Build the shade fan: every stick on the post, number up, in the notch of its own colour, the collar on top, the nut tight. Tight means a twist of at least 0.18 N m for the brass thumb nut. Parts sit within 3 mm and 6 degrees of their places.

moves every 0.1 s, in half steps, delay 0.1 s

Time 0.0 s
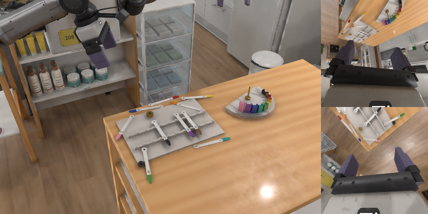C539 R461606440534594500493503400094e371596439 L568607537494584447586477454094e539588634

hold
B500495496
B500482488
B501468479
B501462475
B501469479
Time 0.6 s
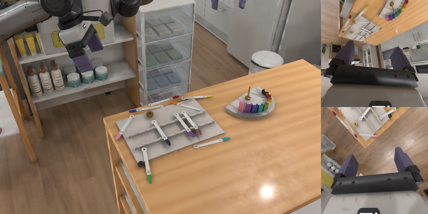C539 R448606435534594499489503401094e361596437 L559607527492584447584477451094e535588628

B501485489
hold
hold
hold
hold
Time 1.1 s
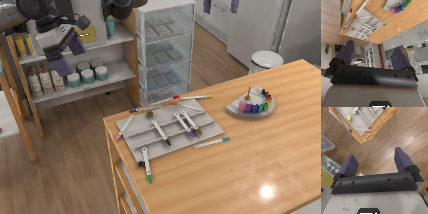C539 R439606431534594498486503401094e349596436 L552607520490585447582477448094e530588619

hold
hold
L500502498
L502508496500504500500
L504518492500508500500
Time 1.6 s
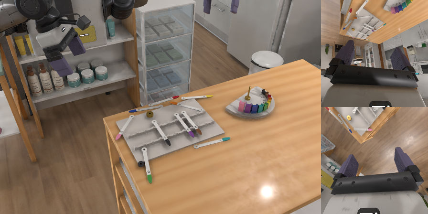C539 R439606431534594498486503401094e349596436 L552608520490584447582477448094e531588619

L506528486500512500500e520528485
L507538480502516500500e527540479
L507546472502522498500e533546469
L505556466500526498500e535548461
L499564458500530498500e537556455
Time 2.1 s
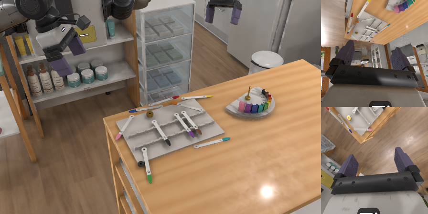C539 R439606431534594498486503401094e349596436 L554617515483585450573477436094e536596614

L492570450502534498500e538558445
L488574440502538496500e538558433
L480578433502544494500e538562423
L470578427500548494500
L460576421500550492500e529564405
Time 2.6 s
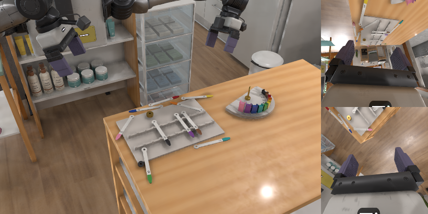C539 R439606431534594498486503401094e349596436 L551634502471586458550476417094e546611599

L451578415502554492500e523558397
L443570414502556490500e515552391
L435564412502558486500e508540382
L429558414502560486500e500534382
L425550416502560484500e492528380
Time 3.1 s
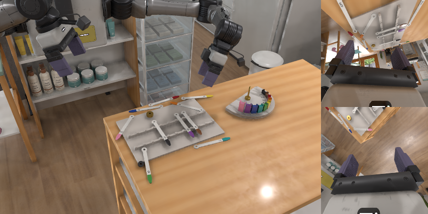C539 R439606431534594498486503401094e349596436 L536655478462590479496475403094e551626571

L421544420501560482500e484520382
L420536426501558482500e478510387
L422528432501556482500e473504391
L426522438501554482500e469500401
L430516446501550482500e465498407
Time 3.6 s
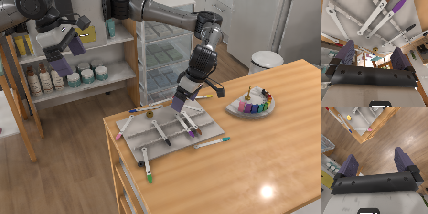C539 R439606431534594498486503401094e349596436 L516665458471596499444482419094e546630541

L434512452501546482500e463496415
L441510458501542482500e464490423
L449506466502536484500e468486439
L459502473502530486500
L467500479502524488500
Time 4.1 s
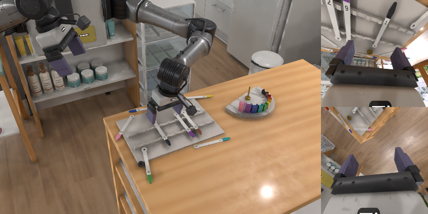C539 R439606431534594498486503401094e349596436 L501667447486599508417493445094e537628519

L475500483502518490500
L484500489500512494500
hold
L498500500500502500500
hold
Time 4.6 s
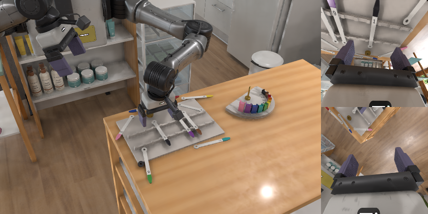C539 R439606431534594498486503401094e349596436 L495667444495599511409500458094e533627513

hold
L500502500500500500460
L500504502500500500460
L500506502500500500460
L502508504500500500460
L502508504500500500460
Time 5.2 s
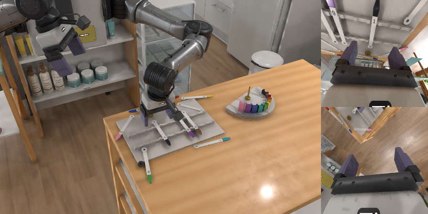C539 R439606431534594498486503401094e349596436 L495668444495599511409500458080e533627513

L500510504500500500460
L500510502500500500462
L500510504
L502508504
L502510504
